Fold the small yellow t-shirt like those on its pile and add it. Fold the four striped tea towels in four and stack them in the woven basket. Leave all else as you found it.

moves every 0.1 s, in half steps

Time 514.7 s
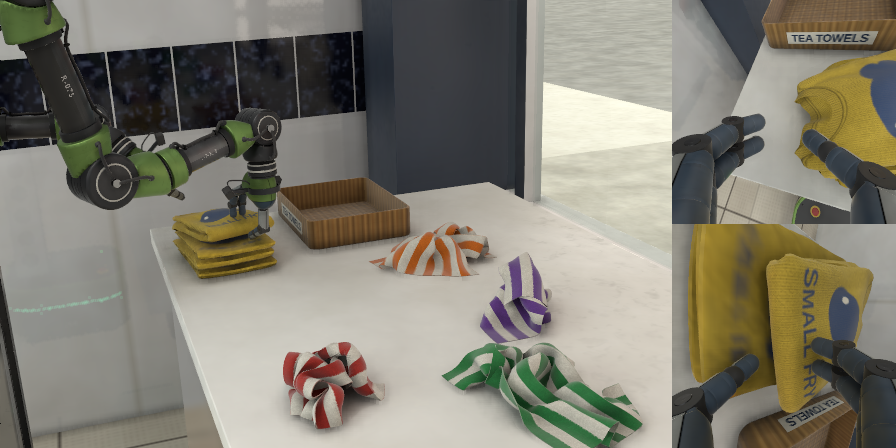C518 R444640686463579548452439563048t500468645i512533647m488533647e391594615 L400629722554569548545524414034t500526645i512474647m488474647e279573691

hold
hold
Rt500498500
Rt500498500
R498498501t500505500i500495500m500494500
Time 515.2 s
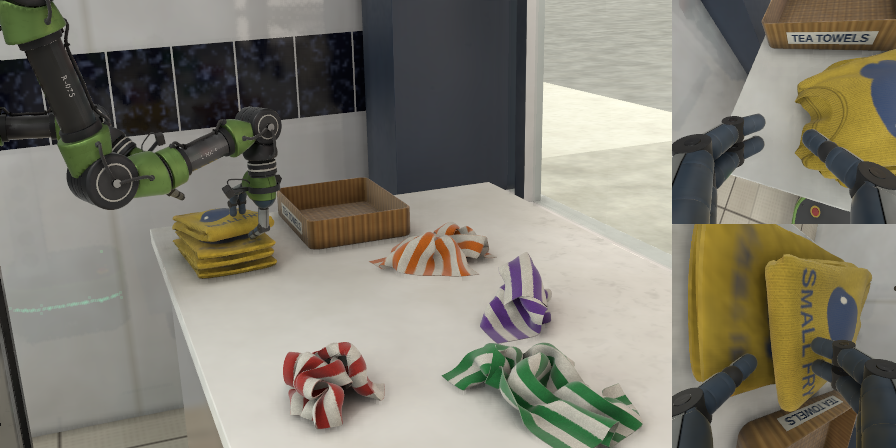C518 R444639686463579548452439563050t500466646i512533647m488533647e391594615 L400629723554569548545524414034t500526645i512474647m488474647e279573691

R495500504502500501500
R493500506t500505500i500495500
R491502507t500506500i500494500m500494500
R491502507t500506500i500494500m500494500
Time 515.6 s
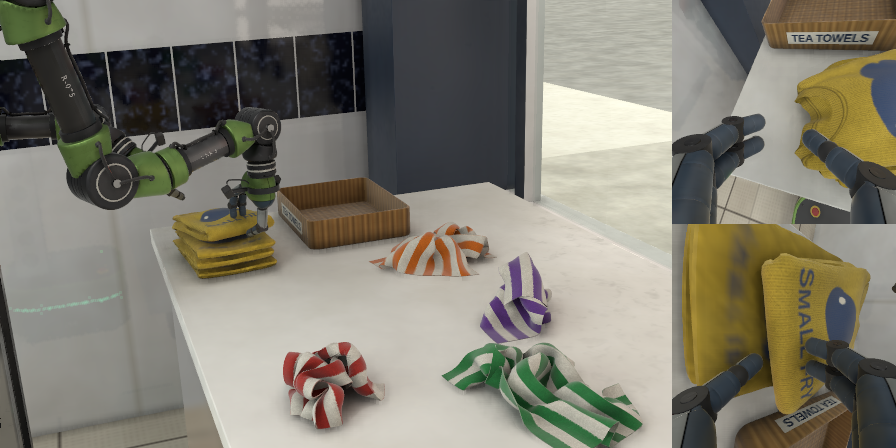C518 R444640687462579549452438562037t500473646i512527647m488526647e391594615 L400629723554569548545524414034t500526645i512474647m488474647e279573691

R491504507t500506500i500494500m500494500
R491504507t500506500i500494500m500494500
R491504507t500506500i500494500m500494500
R493504506t500506500i500494500m500494500
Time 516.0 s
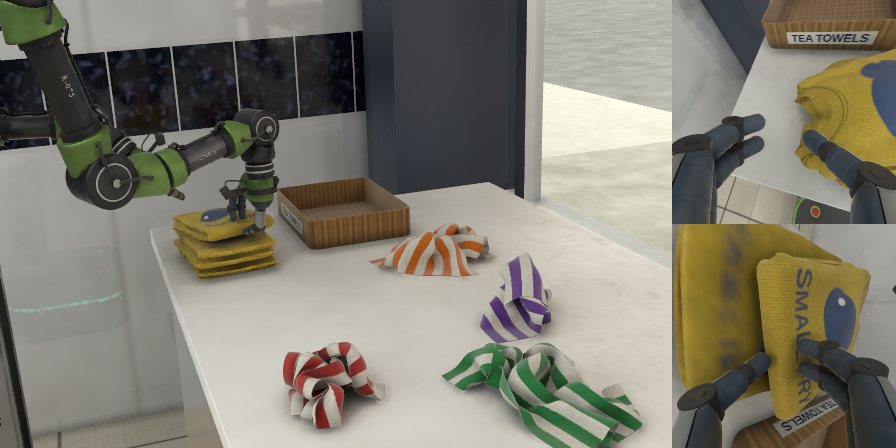C518 R443640688462579549452438562023t500480646i512520647m488519647e390594615 L400629723554569548545524414034t500526645i512474647m488474647e279573691

R493504506t500506500i500494500m500494500
R493504506t500506500i500494500m500494500
R493504506t500506500i500494500m500494500
R491504507t500506500i500494500m500494500
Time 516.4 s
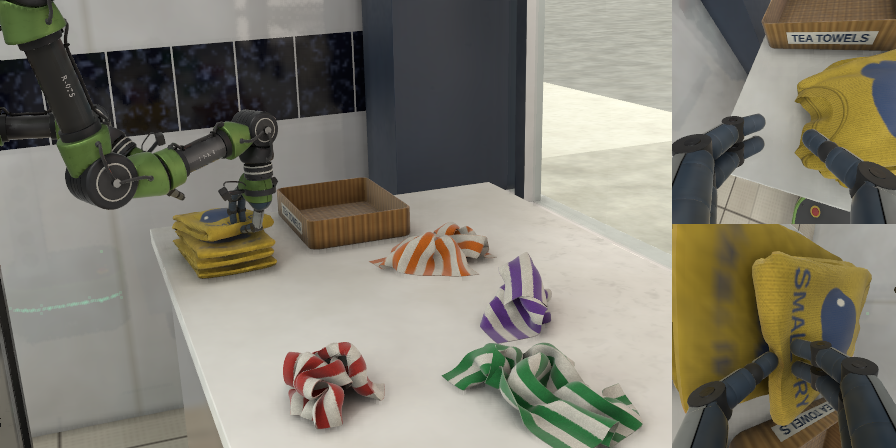C518 R442641689462579549452438562009t500487646i512513647m488513647e390594615 L400629723554569548545524414034t500526645i512474647m488474647e279573691

R493506506t500506500i500494500m500494500
R493506506t500506499i500494499m500493499
R493506506t500506499i500493499m500493499
R493504506t500506499i500493499m500493499
